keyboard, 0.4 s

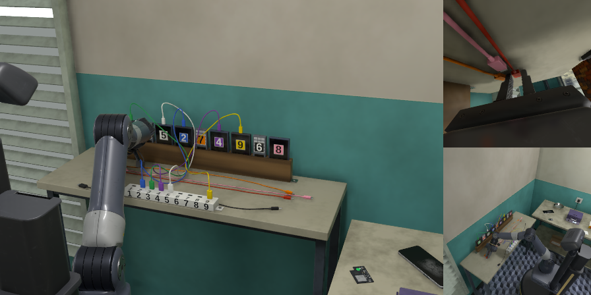R -430 773 1716, -66 71 26, -37 0 -93, 21. Base. Camera 1639, -1 38 92, 100 2 0

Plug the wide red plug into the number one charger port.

> r3 x20
